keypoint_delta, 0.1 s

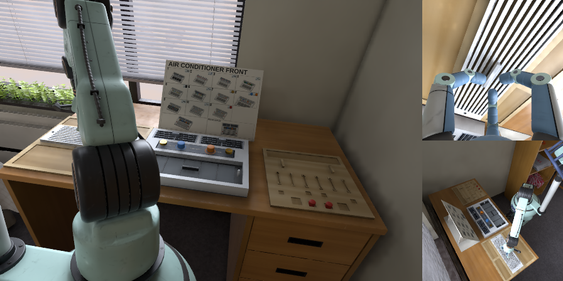R -422 518 812, 0 100 1, 12 -1 99, 27, tips 0 -21 133, 19 11 133, -18 11 132. Base. Camera 562, 4 54 84, 100 -7 0

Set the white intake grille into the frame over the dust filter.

R500519501502499504500500495t500500500i500500500m500500500 B500500500
